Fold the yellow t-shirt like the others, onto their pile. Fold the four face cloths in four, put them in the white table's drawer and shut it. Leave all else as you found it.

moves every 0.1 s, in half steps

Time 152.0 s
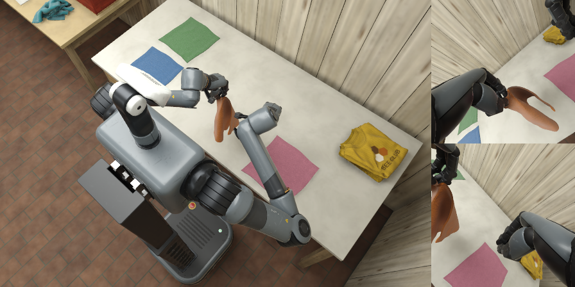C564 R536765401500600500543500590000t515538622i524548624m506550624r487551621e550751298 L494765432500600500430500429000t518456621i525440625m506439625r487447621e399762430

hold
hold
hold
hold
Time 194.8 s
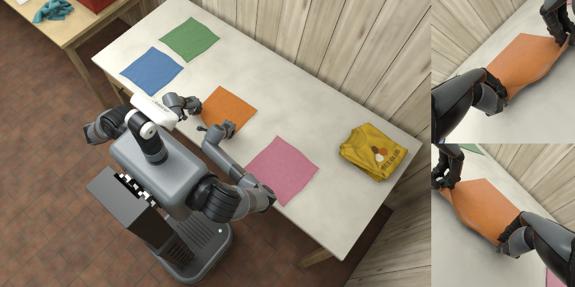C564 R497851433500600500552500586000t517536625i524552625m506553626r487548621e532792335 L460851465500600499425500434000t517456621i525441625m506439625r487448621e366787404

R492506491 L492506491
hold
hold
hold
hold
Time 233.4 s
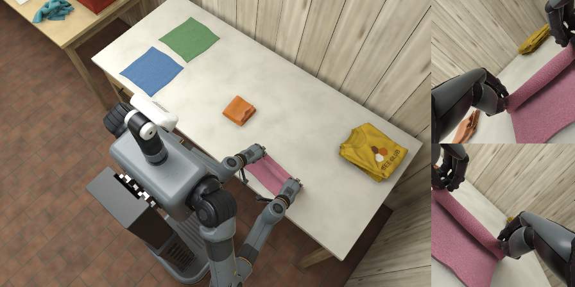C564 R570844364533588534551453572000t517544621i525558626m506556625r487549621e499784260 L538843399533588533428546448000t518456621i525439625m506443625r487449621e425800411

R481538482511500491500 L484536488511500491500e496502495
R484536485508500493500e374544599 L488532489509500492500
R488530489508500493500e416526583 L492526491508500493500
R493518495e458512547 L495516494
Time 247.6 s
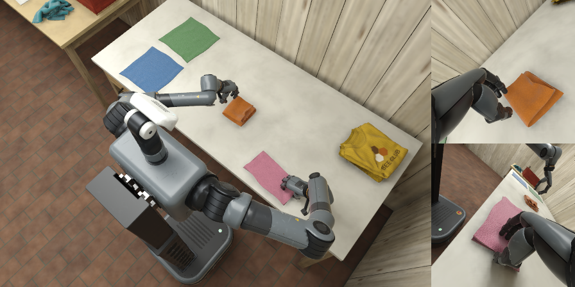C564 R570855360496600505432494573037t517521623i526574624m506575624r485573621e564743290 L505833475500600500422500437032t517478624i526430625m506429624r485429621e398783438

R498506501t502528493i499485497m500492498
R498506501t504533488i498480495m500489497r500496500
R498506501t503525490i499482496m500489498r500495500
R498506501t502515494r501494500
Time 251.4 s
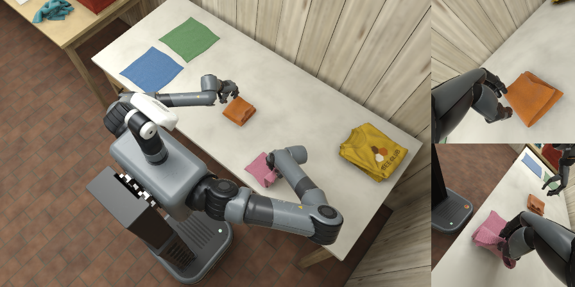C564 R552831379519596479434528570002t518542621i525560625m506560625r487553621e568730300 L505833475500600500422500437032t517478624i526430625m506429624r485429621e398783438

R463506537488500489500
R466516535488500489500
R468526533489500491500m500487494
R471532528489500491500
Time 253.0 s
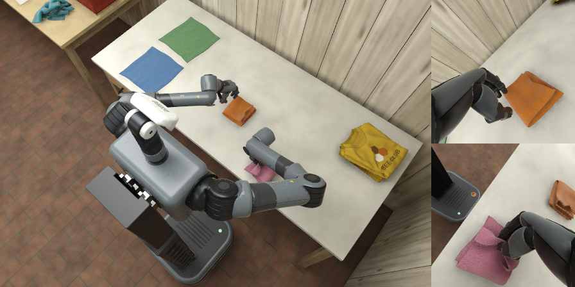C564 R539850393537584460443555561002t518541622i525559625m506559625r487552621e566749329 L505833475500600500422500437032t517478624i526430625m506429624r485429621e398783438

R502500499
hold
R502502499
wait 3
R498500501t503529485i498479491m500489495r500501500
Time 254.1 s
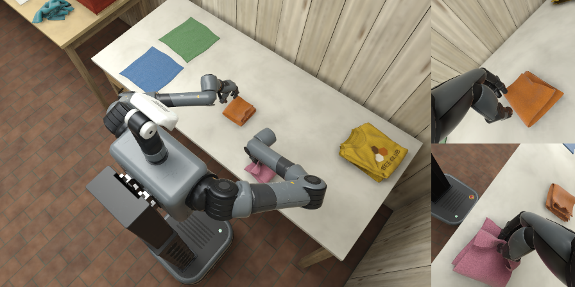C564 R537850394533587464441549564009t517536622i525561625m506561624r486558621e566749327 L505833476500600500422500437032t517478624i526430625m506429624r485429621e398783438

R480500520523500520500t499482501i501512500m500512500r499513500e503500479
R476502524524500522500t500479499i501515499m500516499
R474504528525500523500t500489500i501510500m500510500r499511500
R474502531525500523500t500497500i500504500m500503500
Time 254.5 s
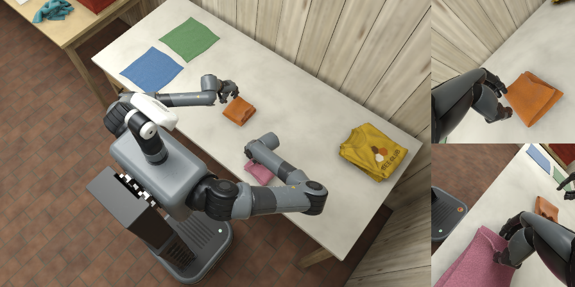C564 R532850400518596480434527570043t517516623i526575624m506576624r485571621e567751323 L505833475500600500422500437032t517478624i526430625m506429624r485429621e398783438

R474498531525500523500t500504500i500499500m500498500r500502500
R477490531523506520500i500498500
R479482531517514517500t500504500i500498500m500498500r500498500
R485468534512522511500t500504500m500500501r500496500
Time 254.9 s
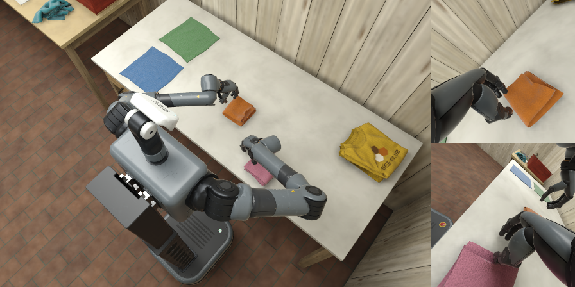C564 R526849407503600495435506576038t517520623i526574624m506574624r485573621e566754320 L505833475500600500422500437032t517478624i526430625m506429624r485429621e398783438

R492456539508530506500t501511498i500495499m500498499
R497454540504534505500t500499500i500499500m500499500r500498500
R503460537501532502500t500508498i500495499m500496499
R504476526500520500500t499497501i500500501m500499501r500501500
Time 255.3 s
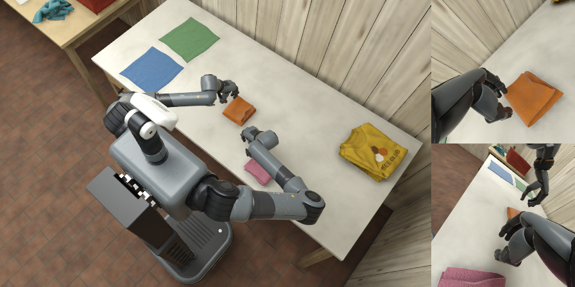C564 R525839416499600499455501589030t517525623i526571624m506572624r485570621e565757318 L505833475500600500422500437032t517478624i526430625m506429624r485429621e398783438

R501492510t500503500i500499500
Rt501510498i500495499m500497499
Rt500497501i500501500m500499500
hold
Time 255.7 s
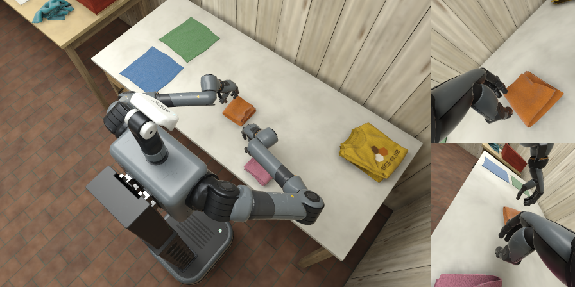C564 R525838417499600499457501590022t517531622i525567624m506570624r485571621e564758318 L505833476500600500422500437032t517478624i526430625m506429624r485429621e398783438

hold
R499500498
hold
R499500498
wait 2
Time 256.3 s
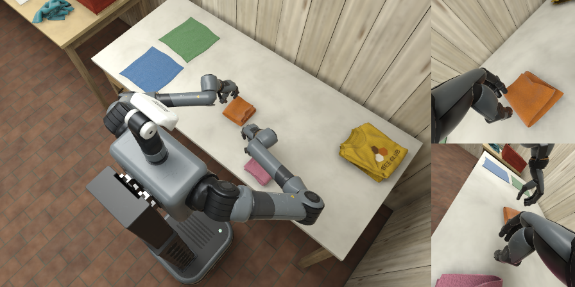C564 R525838417500600499457501590031t517523624i526571624m506570625r485571621e564758318 L505833475500600500422500437032t517478624i526430625m506429624r485429621e398783438

hold
B500500499
B500500494
B500500487
R500500500 B500500479
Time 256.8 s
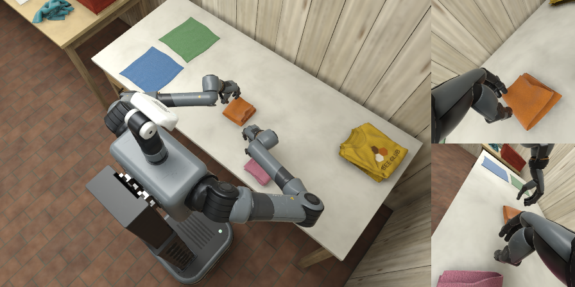C564 R527838415500600499459501591031t517523624i526571624m506570625r485571621e564758316 L508833474500600500421500439032t517478624i526430625m506429624r485429621e399783438

B500500472
R501500499 L501500499 B500500466
L501500499 B500500460
B500500455
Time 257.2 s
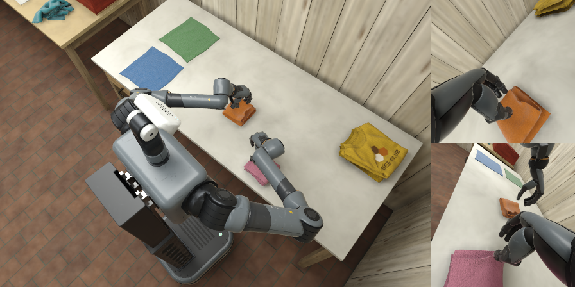C564 R535839406499600499469501595031t517523624i526571624m506570625r485571621e561758304 L522833466500600500415500448032t517478624i526430625m506429624r485429621e410783442

L501498499 B500500450
B500500445
R501500498 L501500498 B500500440
L501500498 B500500434
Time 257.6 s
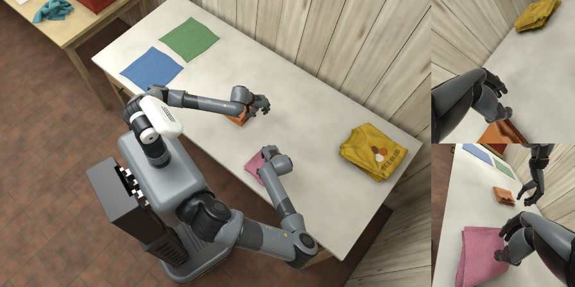C564 R545839389499600499486501599031t517523624i526571624m506570625r485571621e555758285 L543833450500600500407500463032t517478624i526430625m506429624r485429621e427783446

B500500429
B500500426
B500500423
B500500420
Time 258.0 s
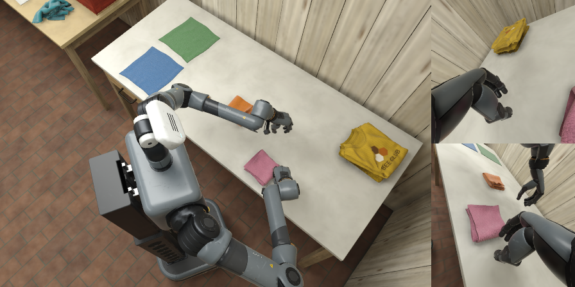C564 R553839368499600499505501600031t517523624i526571624m506570625r485571621e541758262 L564833428500600500402500481032t517478624i526430625m506429624r485429621e451783446

R499500497 B500500417
B500500415
L500500498 B500500413
B500500413
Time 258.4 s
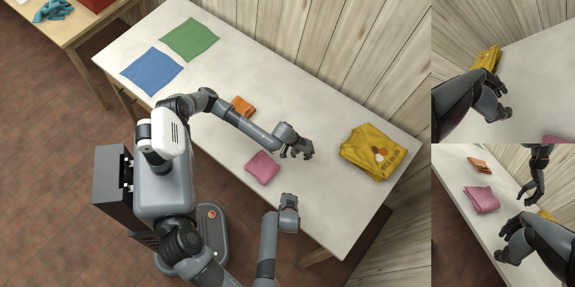C564 R558839335499600499533501594031t517523624i526571624m506570625r485571621e519758239 L585833390500600500400500510032t517478624i526430625m506429624r485429621e478783440

B500500413
B500500413
B500500415
B500500416
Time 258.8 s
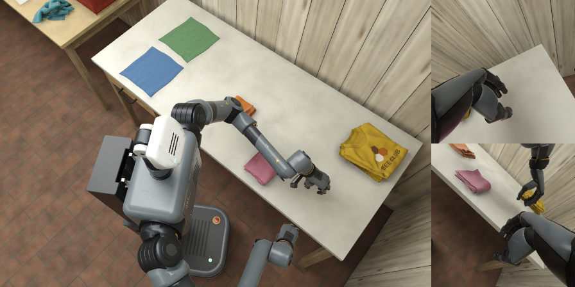C564 R554839305499600500556501583031t517523624i526571624m506570625r485571621e492758222 L594833352500600500406500535032t517478624i526430625m506429624r485429621e504783427

B500500418
B500500420
B500500424
R501498502 B500500427
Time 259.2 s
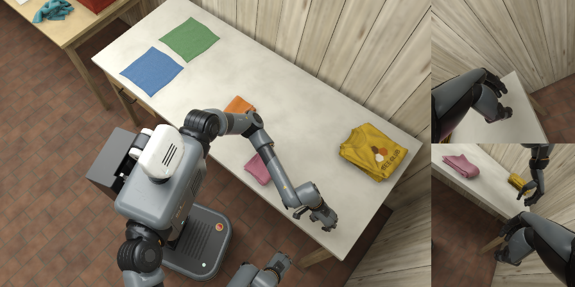C564 R545839283499600500572501570031t517523624i526571624m506570625r485571621e463758214 L594833320500600500415500553032t517478624i526430625m506429624r485429621e524783409

L499498503 B500500431
B500500435
B500500440
B500500445
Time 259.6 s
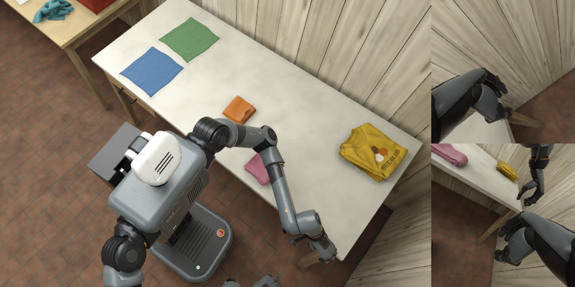C564 R531839262499600500585501553031t517523624i526571624m506570625r485571621e439758212 L587833288500600500429500570032t517478624i526430625m506429624r485429621e536783392

L501500502 B500500450
B500500457
B500500463
R501500502 B500500469
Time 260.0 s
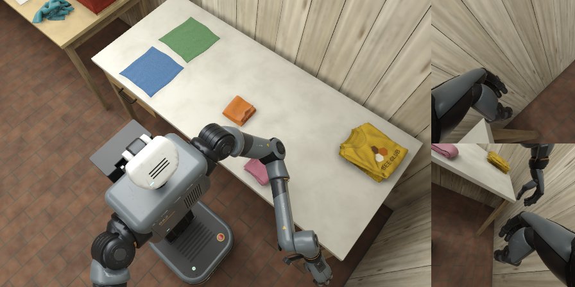C564 R521838251499600501591501541031t517523624i526571624m506570625r485571621e422758213 L579833270500600500438500579032t517478624i526430625m506429624r485429621e543783379

B500500475
R501500501 L500500503 B500500482
L501500504 B500500488
hold
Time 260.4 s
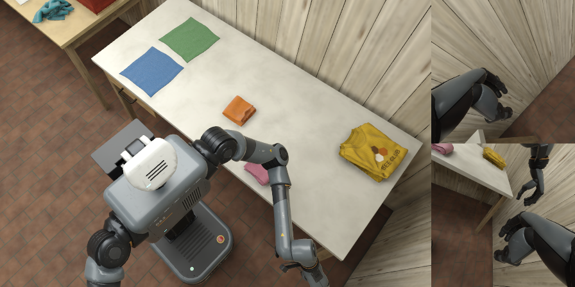C564 R517839247499600501593501537031t517523624i526571624m506570625r485571621e415758214 L576833264500600500442500582032t517478624i526430625m506429624r485429621e545783373

R500500503 B496500500
B489500501
B481500501
R496496504 B473500500
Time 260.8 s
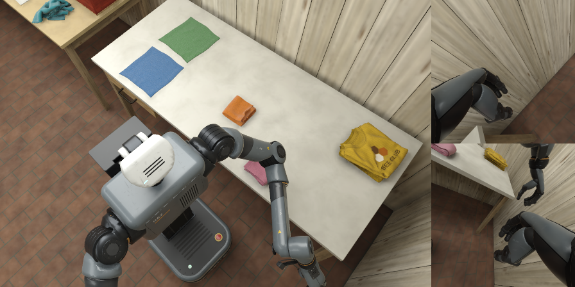C564 R513839251499600501593501537031t517523624i526571624m506570625r485571621e412758218 L573833267500600500442500582032t517478624i526430625m506429624r485429621e542783376

B465500500
B457500500
B451500500
B446500500
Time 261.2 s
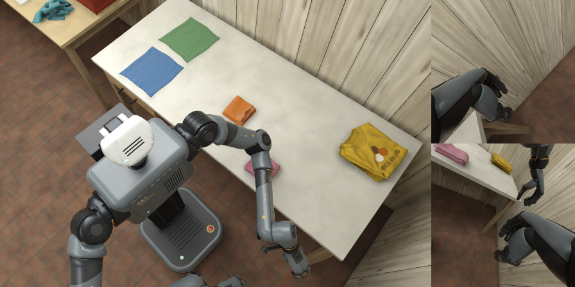C564 R499839265499600501593501537031t517523624i526571624m506570625r485571621e400758230 L559833281500600500442500582032t517478624i526430625m506429624r485429621e530783388

B441500500
B437500500
B432500501
B430500501
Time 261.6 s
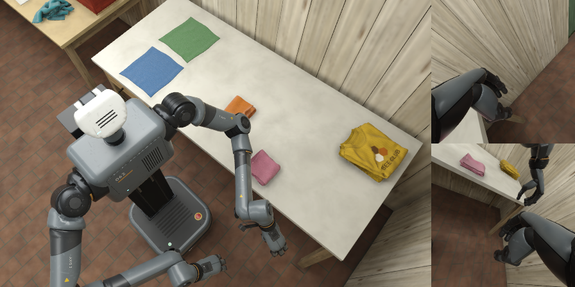C564 R479839285499600501593501537031t517523624i526571624m506570625r485571621e380758249 L539833301500600500442500582032t517478624i526430625m506429624r485429621e510783408

B429500500
B429500500
B429500500
B431500500
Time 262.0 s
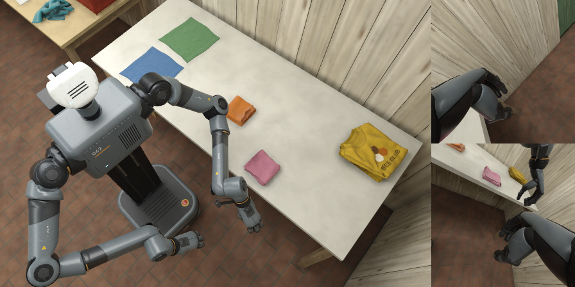C564 R458839307499600501593501537031t517523624i526571624m506570625r485571621e359758271 L517833323500600500442500582032t517478624i526430625m506429624r485429621e489783429

B434500500
B437500500
B442500500
B447500500
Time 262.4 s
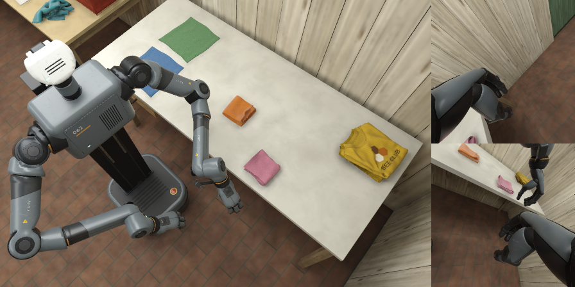C564 R439838326499600500593501537031t517523624i526571624m506570625r485571621e339758290 L498833342500600500442500582032t517478624i526430625m506429624r485429621e469783449

B454500500
B459500501
B467500501
B475500500
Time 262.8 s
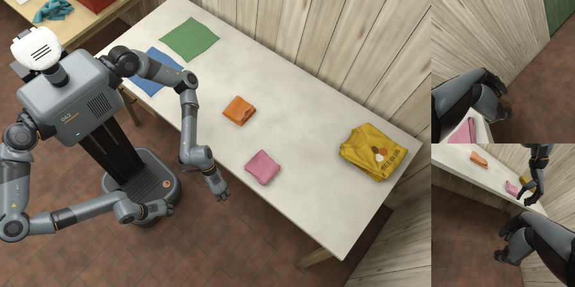C564 R427838337499600500593501537031t517523624i526571624m506570625r485571621e326758303 L486833354500600500442500581032t517478624i526430625m506429624r485429621e456783462

B483500500
B492500500
B498500502
B501500506
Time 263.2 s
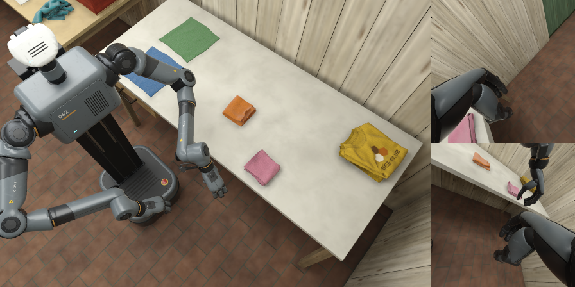C564 R425839339499600501593501537031t517523624i526571624m506570625r485571621e323758306 L484833356500600500442500581032t517478624i526430625m506429624r485429621e453783465

B500500513
B500500521
B500500529
B500500535
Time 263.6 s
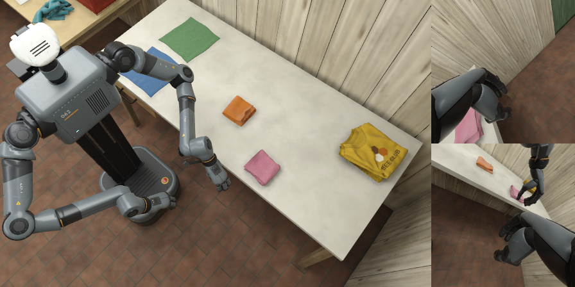C564 R431838345499600500590501544031t517523624i526571624m506570625r485571621e330758305 L489833365500600500437500577032t517478624i526430625m506429624r485429621e451783470

R503500500 B500500540
L501502502 B500500545
R501500502 L501500502 B500500550
B500500556
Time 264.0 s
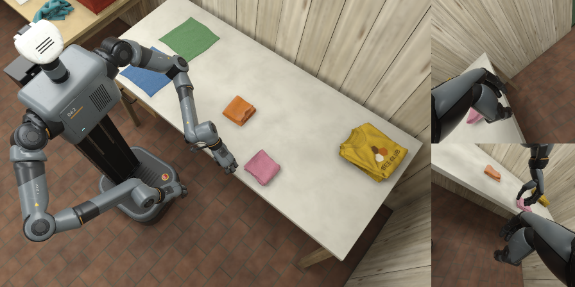C564 R442839357499600500583501556031t517523624i526571624m506570625r485571621e347758303 L497833385500600500426500568032t517478624i526430625m506429624r485429621e444783484

L499498503 B500500561
B500500567
B500500571
B500500575
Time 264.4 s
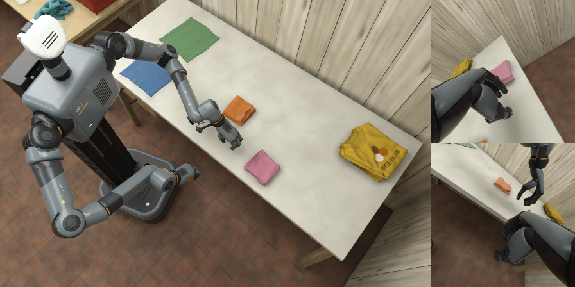C564 R454839377499600500570501571031t517523624i526571624m506570625r485571621e371758305 L502833416500600500414500552032t517478624i526430625m506429624r485429621e432783501

B500500578
L499500503500498500500 B500500580
B500500582
B500500584
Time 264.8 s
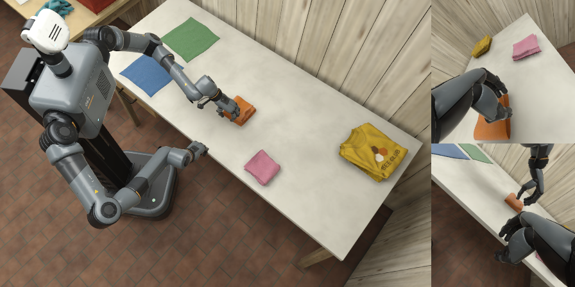C564 R463839403499600500551501586031t517523624i526571624m506570625r485571621e399758314 L500833453500600500404500529032t517478624i526430625m506429624r485429621e412783518

B500500586
R500500502 B500500586
B500500587
B500500587
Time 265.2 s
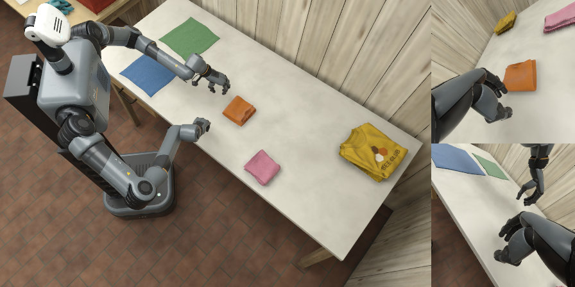C564 R466839434499600499527501596031t517523624i526571624m506570625r485571621e427758330 L489833491500600500400500503032t517478624i526430625m506429624r485429621e387783531

B500500585
B500500584
B500500582
B500500579
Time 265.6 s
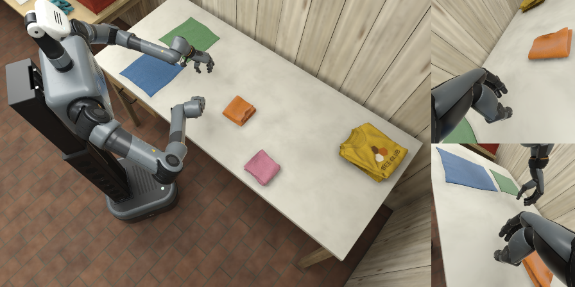C564 R460839462499600499503501600031t517523624i526571624m506570625r485571621e448758353 L469833523500600500402500479032t517478624i526430625m506429624r485429621e360783537

B500500576
B500500572
B500500568
L501498498 B500500564
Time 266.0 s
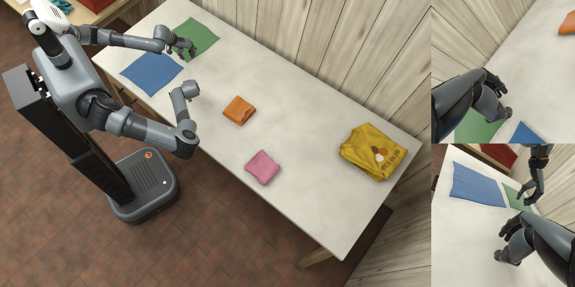C564 R451839485499600499482501598031t517523624i526571624m506570625r485571621e462758376 L446833547500600500409500458032t517478624i526430625m506429624r485429621e335783537

R499498497 B500500559
L501500498 B500500555
B500500548
L501500498 B500500542
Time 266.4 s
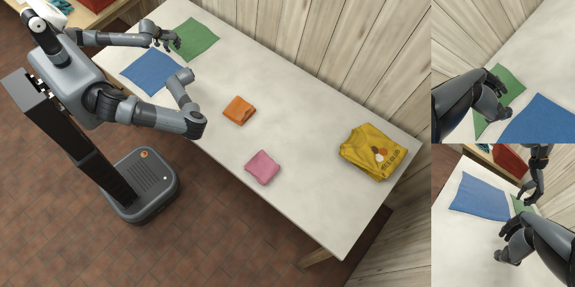C564 R440838500499600499466501594031t517523624i526571624m506570625r485571621e469758395 L426833560500600500417500445032t517478624i526430625m506429624r485429621e317783533

B500500536
R501500499 B500500531
B500500524
L501500499500502500500 B500500518
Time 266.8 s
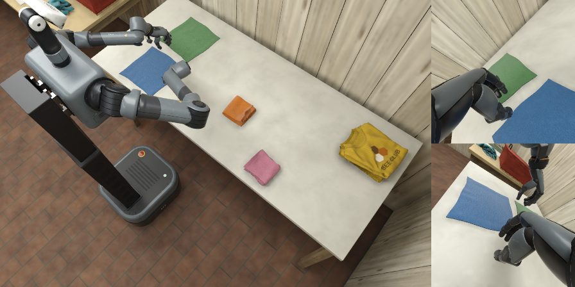C564 R434838508500600499458501591031t517523624i526571624m506570625r485571621e472758407 L414833566500600500422500438032t517478624i526430625m506429624r485429621e308783530

R501500499 B500500511
L501498499
hold
hold
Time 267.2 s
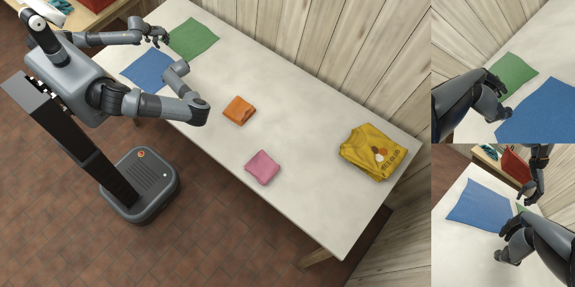C564 R433839509500600499457501590031t517523624i526571624m506570625r485571621e472758409 L413833567500600500422500437032t517478624i526430625m506429624r485429621e306783529

hold
hold
hold
R501500510500506500500 L494500502
R503500521500514500500 L487500506500498500500
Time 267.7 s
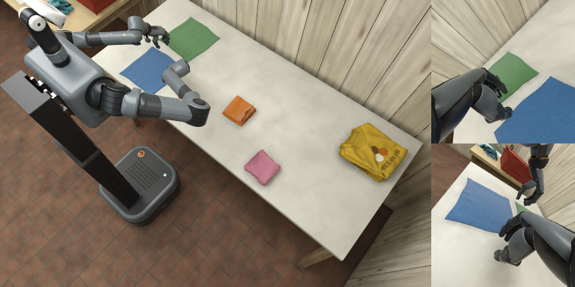C564 R433839509499600499459501591031t517523624i526571624m506570625r485571621e472759409 L412833567500600500422500437032t517478624i526430625m506429624r485429621e305783529

R504500529500520500500 L482502510
R503500531500522500500 L481502511500498500500
R503502534502524499500 L479504513500498500500
R502504538502526499500 L478506511500496500500
